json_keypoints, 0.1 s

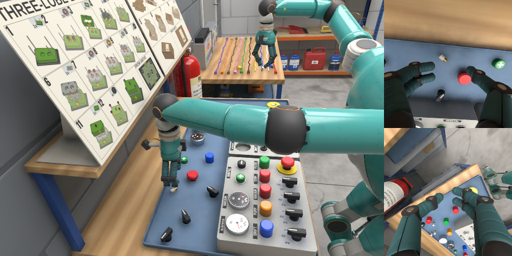R 408 -440 990, 1 0 -100, -86 50 -1, 16, tips 0 -17 146, 12 16 147, -12 16 147. L 671 207 877, 2 0 -100, 4 -100 0, 57, tips 0 44 144, 12 -30 132, -12 -30 132. Base. Camera 460 786 1435, 20 -82 -54, -98 -19 -8
{"right": {"points": [407.2, -439.7, 1109.9, 423.5, -449.2, 990.0, 392.4, -431.1, 989.8], "thumb": [0.0, -17.3, 145.6], "index": [11.5, 15.8, 146.6], "middle": [-11.5, 15.8, 146.6]}, "left": {"points": [669.2, 207.0, 997.3, 672.9, 168.3, 877.4, 669.6, 245.5, 877.3], "thumb": [0.0, 44.2, 143.5], "index": [11.5, -30.2, 131.5], "middle": [-11.5, -30.4, 131.8]}, "base": [0.0, 0.0, 0.000]}

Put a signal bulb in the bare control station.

{"right": {"points": [407.2, -439.8, 1109.9, 423.6, -449.3, 990.0, 392.3, -431.1, 989.7], "thumb": [0.0, -17.2, 145.6], "index": [11.5, 16.2, 147.0], "middle": [-11.5, 16.2, 147.0]}, "left": {"points": [670.6, 207.6, 997.3, 675.0, 178.5, 877.1, 670.8, 238.6, 877.5], "thumb": [0.0, 33.2, 131.5], "index": [11.5, -20.2, 130.5], "middle": [-11.5, -21.4, 130.8]}}
